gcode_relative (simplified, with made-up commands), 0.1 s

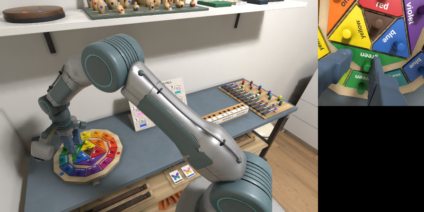R 650 160 849, -3 3 -100, -58 82 4, 32. Base. Camera 33 294 1467, 53 -60 -59, -75 -66 1

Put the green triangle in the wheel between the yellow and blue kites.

G91 G1 X-0.4 Y0.8 Z11.8
